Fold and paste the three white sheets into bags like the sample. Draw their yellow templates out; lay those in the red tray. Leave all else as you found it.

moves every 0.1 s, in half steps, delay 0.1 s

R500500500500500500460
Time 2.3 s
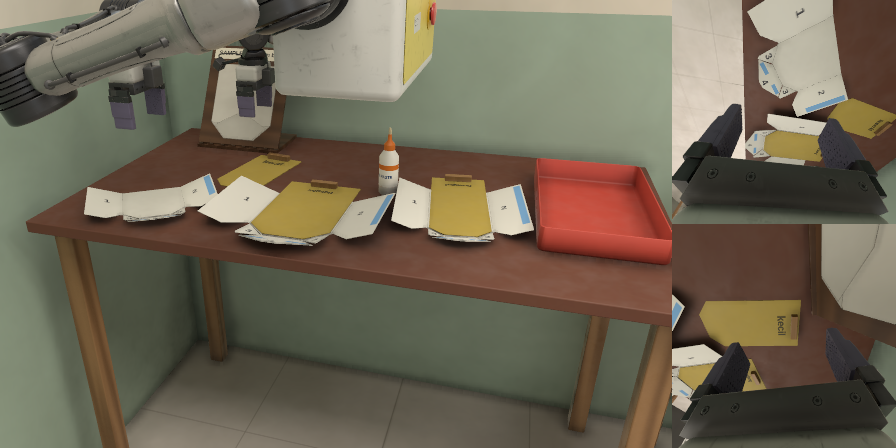C526 R451599612500600500528500596094e531556628 L407582531500600500529500596094e397545450

R499508502500508500460 L497502485
R499518502500522500460 L496506461
R497530500500540500460 L492514428500498500500
R496538499500556500460 L490520400500496500500
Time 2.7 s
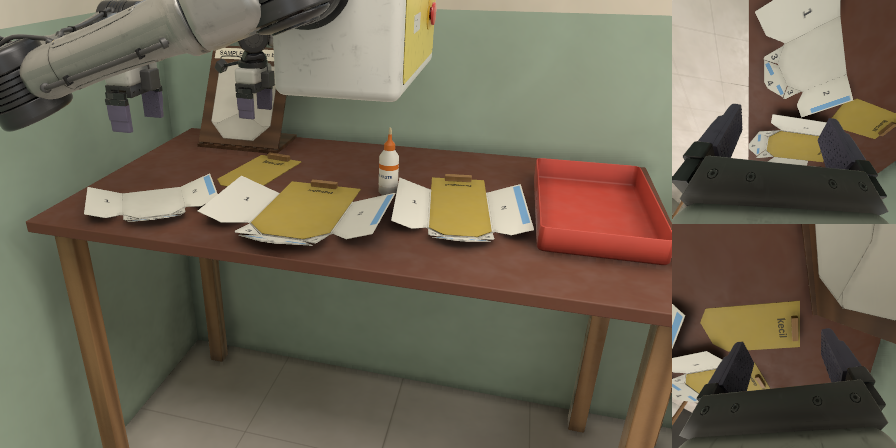C526 R451602613500600500538500592079e531558627 L407583526500600500529500596094e397546446

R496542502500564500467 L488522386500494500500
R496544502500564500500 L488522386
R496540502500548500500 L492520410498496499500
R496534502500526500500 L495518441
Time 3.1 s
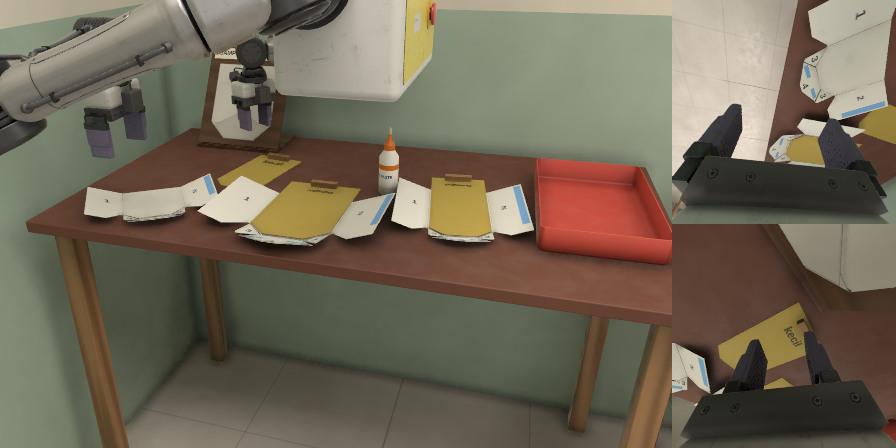C526 R450611613500600500574500567043e531566622 L405588503500600500525500597094e397549424

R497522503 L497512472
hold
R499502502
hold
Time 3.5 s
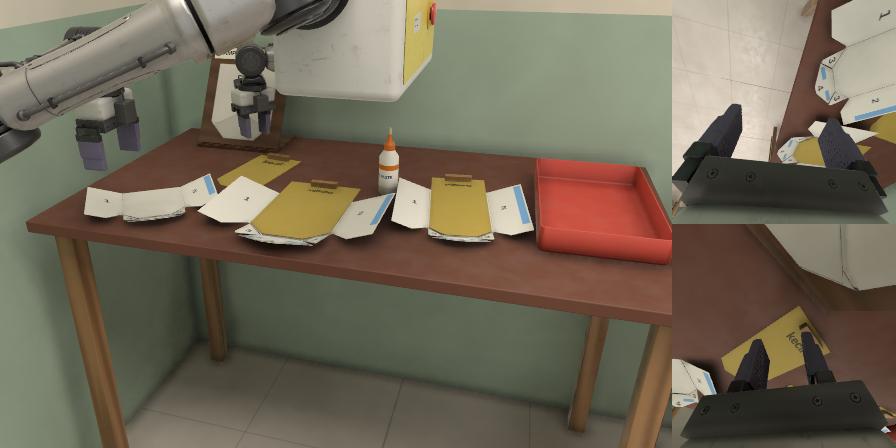C526 R450615613500600500579500561042e531569620 L404590497500600500524500597094e399549415

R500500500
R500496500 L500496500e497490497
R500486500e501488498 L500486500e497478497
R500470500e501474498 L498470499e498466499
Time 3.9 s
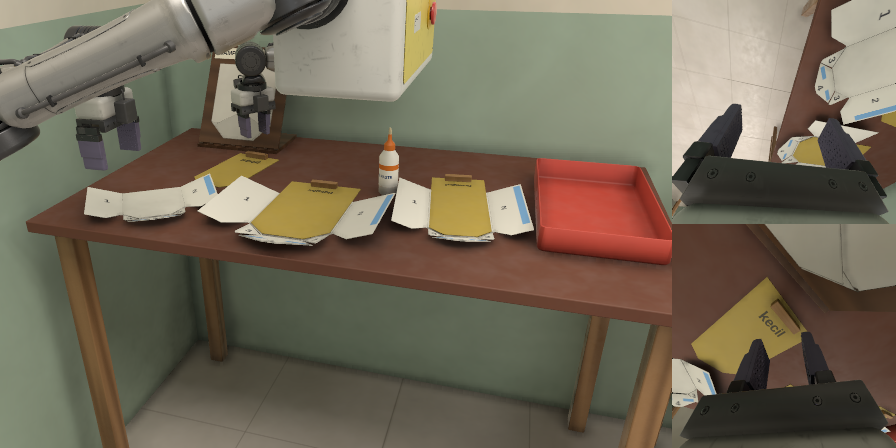C526 R450614613500600500579500562042e531569620 L404589497500600500524500597094e399549416

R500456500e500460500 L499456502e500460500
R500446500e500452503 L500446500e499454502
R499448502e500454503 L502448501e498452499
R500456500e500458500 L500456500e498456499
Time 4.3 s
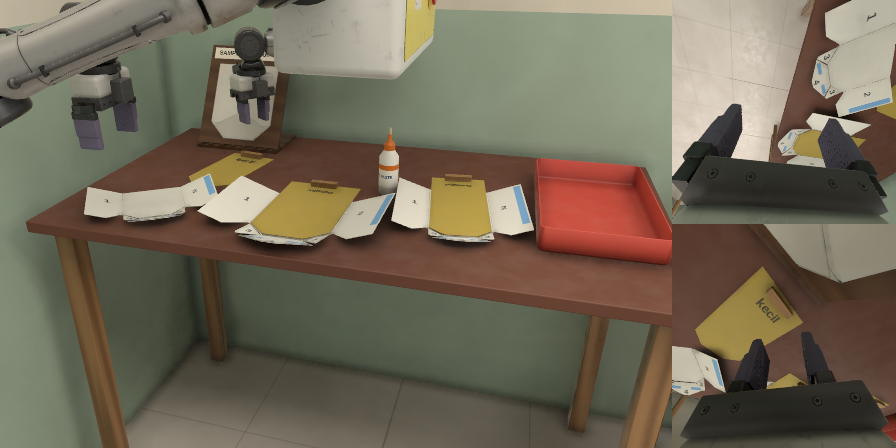C526 R450604613500600500579500562042e531561620 L404579497500600500525500597094e398540416

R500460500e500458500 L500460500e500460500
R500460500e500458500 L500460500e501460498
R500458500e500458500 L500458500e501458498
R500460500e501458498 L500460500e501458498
